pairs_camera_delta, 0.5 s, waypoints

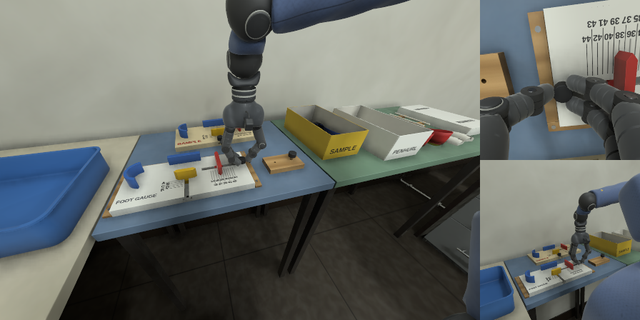R 9 -10 509, 0 81 59, -100 5 -7, 14, tips 0 -18 176, 15 17 177, -15 19 177. Base. Camera 335, 0 -81 -59

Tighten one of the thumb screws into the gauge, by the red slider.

position x=-1 y=+1 z=-1 rotation rx=+0.0 ry=+41.0 rz=+30.0 grip=-14 thumb thumb_x=+0 thumb_y=+5 thumb_z=-2 index index_x=+0 index_y=-3 index_z=-1 middle middle_x=+0 middle_y=-4 middle_z=-1 | base forward=+0 left=+0 turn_left=+0.0
